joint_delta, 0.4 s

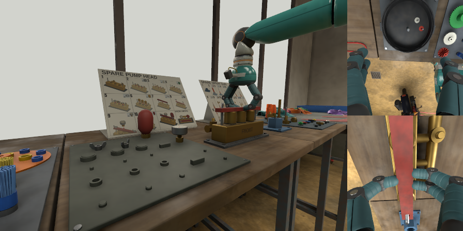R joints 90 112 -59 92 107 -88 7, 457 -534 95, 1 0 -100, 100 0 1, 20, tips 0 -19 129, 12 18 130, -12 18 130. L joints 64 129 -29 101 -56 90 -80, 400 484 192, 0 0 -100, 0 -100 0, 126, tips 0 75 145, 12 -74 147, -12 -74 147. Torso joints 311. Base. Head -34 6. Camera 163 -52 130, 82 -56 -10, -57 -82 0

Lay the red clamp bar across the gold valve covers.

R498500499502500502501505t500497500i500503500m500503500 B500500500
